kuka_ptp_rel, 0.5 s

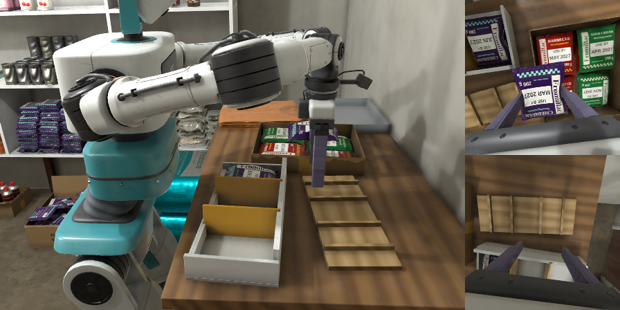R joints 109 30 -103 95 -73 86 70, 469 -120 168, 0 0 -100, -12 -99 0, 102. L joints 88 38 -79 87 88 -100 41, 519 207 142, 1 0 -100, 14 99 0, 97. Torso joints 348. Base. Camera 307 -918 560, -2 91 -40, 100 1 -3

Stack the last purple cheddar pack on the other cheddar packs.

R: PTP_REL {A1 -0.07, A2 -0.02, A3 -0.04, A4 0.02, A5 -0.07, A6 -0.07, A7 0.04}
L: PTP_REL {A1 -0.90, A2 -2.23, A3 0.27, A4 24.16, A5 3.59, A6 0.04, A7 26.63}
L: GRIP(94.8)
